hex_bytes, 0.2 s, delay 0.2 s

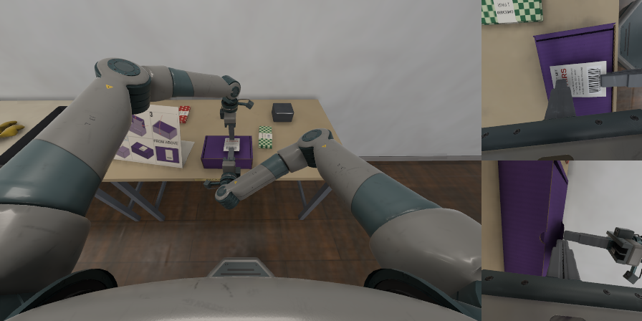R -44 574 502, 1 17 98, 0 -99 17, 0. L -44 571 592, 0 100 0, 0 0 -100, 0. Base. Head 0 52. Camera 685, 0 79 61, 100 0 0

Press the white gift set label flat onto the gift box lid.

800800800800800800FF88007F882C800800800FFF800800800800800
